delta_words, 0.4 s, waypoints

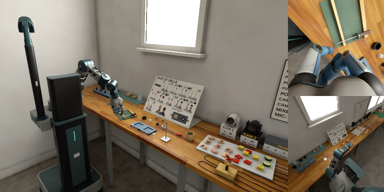R -193 636 1387, 14 97 21, 82 0 -57, 21, tips 0 -20 157, -23 0 98, 0 20 158, 14 0 132. Base. Camera 1558, 1 33 94, 100 -2 0

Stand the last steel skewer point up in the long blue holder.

R right 92 away 73 tipaway 8 cw 26 tipright 10 open 1i499500501r503500498 B500500500
